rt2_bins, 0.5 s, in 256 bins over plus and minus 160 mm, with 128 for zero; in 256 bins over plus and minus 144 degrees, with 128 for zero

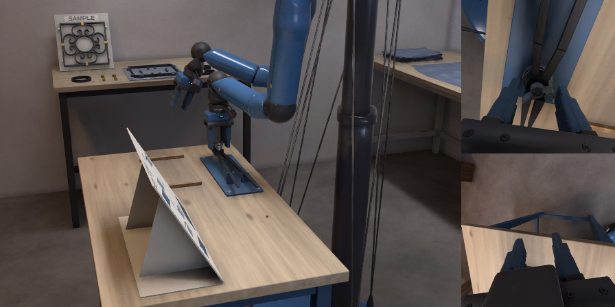R 534 -202 155, 41 1 -91, -73 -60 -33, 40. L 345 -31 66, 0 1 -100, 85 52 0, 51. Base. Camera -63 1908 747, 17 -92 -34, -98 -18 0

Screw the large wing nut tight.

0 128 128 128 128 128 128 147 128 128 127 128 128 185 115 128 128 128
